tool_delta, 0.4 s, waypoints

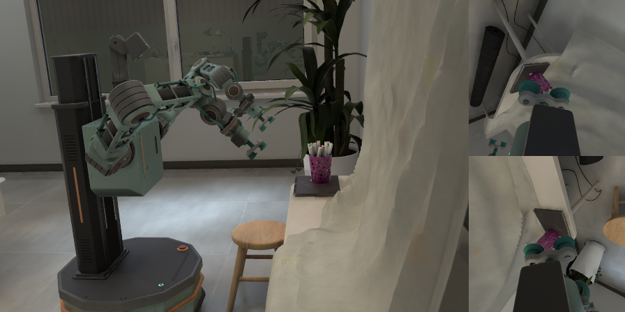R 55 357 1464, 70 72 2, -70 67 25, 40. L 114 354 1885, 67 70 -24, 74 -66 15, 40. Camera 1114, -1 24 97, 100 6 0

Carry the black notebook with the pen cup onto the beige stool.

R476504538497500449500 L471488539504500532500
